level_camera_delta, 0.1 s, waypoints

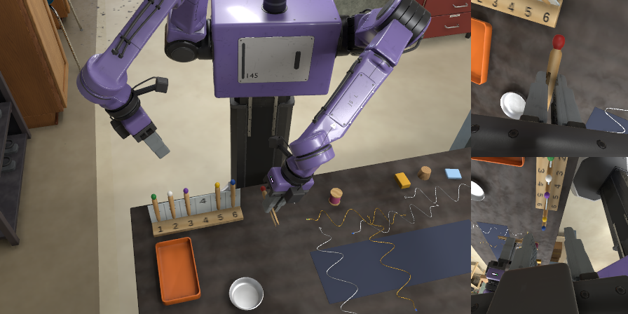R -171 719 678, 38 92 5, -48 16 87, 38. L 86 861 618, -34 94 2, 90 32 31, 12. Base. Camera 999, 0 74 67, 100 0 0

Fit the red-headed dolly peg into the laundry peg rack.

R570493469525543483500 L499476503525449517488 B501500500
